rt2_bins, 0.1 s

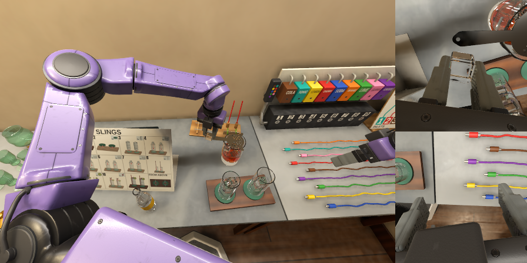R 504 -337 1118, 21 15 -97, 57 -82 0, 94. L 508 113 1042, 0 1 -100, -7 -100 -1, 29. Base. Head 20 51. Camera 122 26 1536, 59 21 -78, 34 -94 0

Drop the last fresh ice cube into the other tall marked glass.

0 128 128 128 128 128 128 0 119 108 130 129 128 106 254 128 128 128 128 128
